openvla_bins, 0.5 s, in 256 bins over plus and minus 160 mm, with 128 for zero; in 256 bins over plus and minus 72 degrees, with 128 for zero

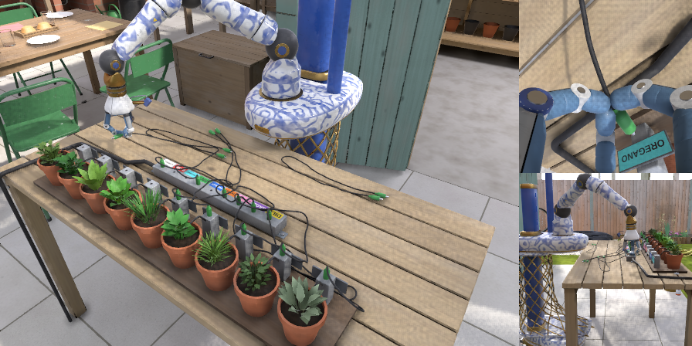R -460 -130 1319, -4 83 56, -28 53 -80, 2, tips 0 -4 133, 11 7 133, -8 5 133. Base. Camera 736, -1 -81 -58

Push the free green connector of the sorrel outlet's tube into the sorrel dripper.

136 115 66 123 55 107 0 128 130 127 126 127 126 130 126 126 128 128 128
